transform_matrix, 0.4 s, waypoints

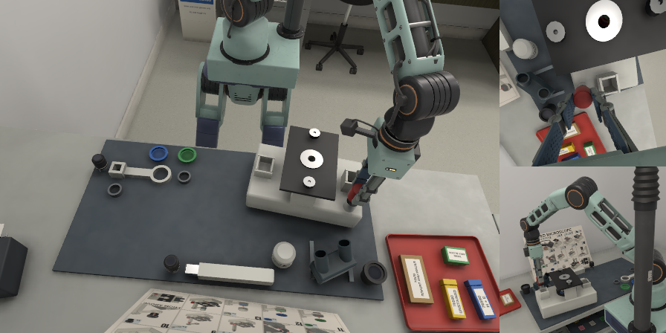R 483 302 162, 0 -1 -100, -100 9 0, 34. Base. Camera 862 56 767, -56 -1 -83, -9 99 5
matrix: -0.091 -0.996 0.001 0.483 -0.996 0.091 -0.006 0.302 0.006 -0.002 -1.000 0.162; gripper: 0.034
base: 0.000 0.000 0.000

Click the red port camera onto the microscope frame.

matrix: -0.091 -0.996 0.002 0.483 -0.996 0.091 -0.006 0.302 0.006 -0.002 -1.000 0.154; gripper: 0.021
